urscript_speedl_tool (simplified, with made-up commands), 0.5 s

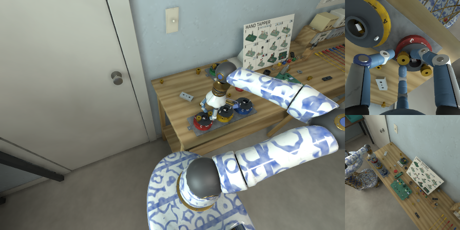R 193 593 431, 0 100 1, -88 1 -47, 36, tips 0 -26 146, 22 13 146, -22 13 147. Base. Head -22 55. Camera 676, 0 82 57, 100 0 0

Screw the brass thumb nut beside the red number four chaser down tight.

speedl(in_tool([0.000, 0.000, 0.000, 0.00, 0.00, 0.00]), a=5)
rq_move(209)
set_thumb([0.000, 0.011, 0.000])
set_index([-0.006, -0.004, 0.000])
set_middle([0.010, -0.006, -0.002])
set_base([0.000, 0.000, 0.000])
set_head([0.00, 0.00])
